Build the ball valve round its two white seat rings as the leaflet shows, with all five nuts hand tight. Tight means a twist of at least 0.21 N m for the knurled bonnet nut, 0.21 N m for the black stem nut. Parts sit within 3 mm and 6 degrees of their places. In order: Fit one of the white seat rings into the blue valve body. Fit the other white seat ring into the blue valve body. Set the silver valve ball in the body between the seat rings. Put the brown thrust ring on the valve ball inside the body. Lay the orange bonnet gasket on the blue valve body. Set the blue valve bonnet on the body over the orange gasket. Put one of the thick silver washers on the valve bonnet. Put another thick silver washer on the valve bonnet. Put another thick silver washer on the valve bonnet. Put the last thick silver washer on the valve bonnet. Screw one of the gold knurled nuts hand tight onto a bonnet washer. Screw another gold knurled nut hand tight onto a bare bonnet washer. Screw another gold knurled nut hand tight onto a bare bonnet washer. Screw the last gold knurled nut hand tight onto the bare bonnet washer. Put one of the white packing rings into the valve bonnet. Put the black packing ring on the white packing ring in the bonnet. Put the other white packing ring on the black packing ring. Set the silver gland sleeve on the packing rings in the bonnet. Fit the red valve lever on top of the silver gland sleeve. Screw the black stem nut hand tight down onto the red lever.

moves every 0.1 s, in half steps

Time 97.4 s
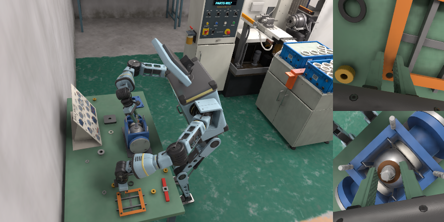C539 R477792574541590490476500403034e462741656 L467838465500600500527500404016e539755472

R500536500
R502534501
R502532501
R499530502
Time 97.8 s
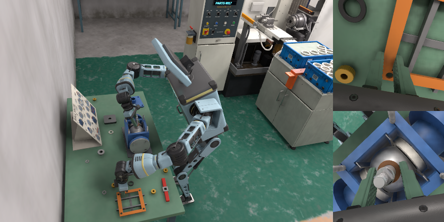C539 R477800574541591490476500403034e462745656 L467838465500600501527501404016e539755472

R499526502
R500516500
R500506500
hold
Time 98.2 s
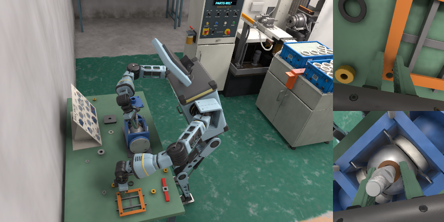C539 R477803574541590490476500403034e462747656 L467838465500600501527501404016e539755472

hold
R500500500500500500511 L499472502
R500496500 L500442506
R502468501e501476503 L500420521
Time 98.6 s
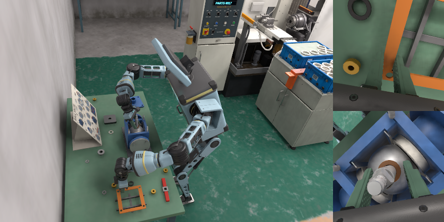C539 R477802574541590490476500403045e462747656 L467830466500600500527500404016e541752471

R500438500 L499414542
R498412499 L498424566499500497500
R499400502 L499442584e494464505
R498400508499498502500 L496452593e489466509
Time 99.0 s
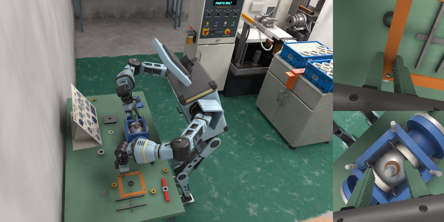C539 R477783575541591489476500403045e463737657 L467815481500600499527499404016e542744471

R495412522501496504500 L497456596e484472512
R493452555500492506500 L497456597499500497500
R491500587498488508525 L499458596
R486520605497488510500e502504599 L495456597
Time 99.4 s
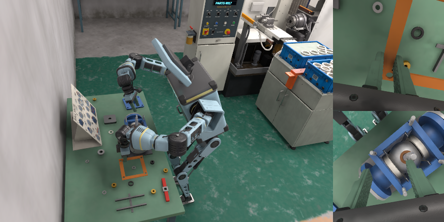C539 R476775589536593491483497402061e463732667 L466805503501600498527498404016e537738474

R485526607498488512500e509506599 L495456597
R489524603498488512500e514508595 L497456597
R489526601499488510500e519514592 L500458594499500497500
R487524603501488511500e526516592 L497456596
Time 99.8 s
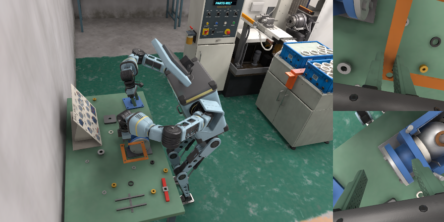C539 R473780609529595492491495401070e467734690 L466797521502600498527497404016e530733481

R486526605501488511500e533514590 L497456597
R489526603501488509500 L497458596
R489524603501488511500 L498456594498500499500e460468554
R487524603501488511500 L498456594e460466561
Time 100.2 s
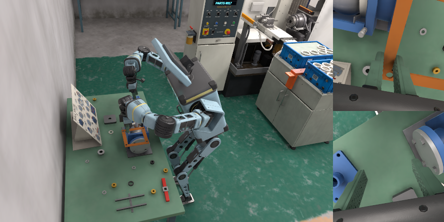C539 R470786635520598495501494400070e475738710 L465785545502600496527496404016e521726491

R487526603501488511500 L495456597e461470565
R487526603501488511500 L495458595499500497500e464472568
R487524603501488511500 L497456596e466470575
R487526603501488509500 L497458596
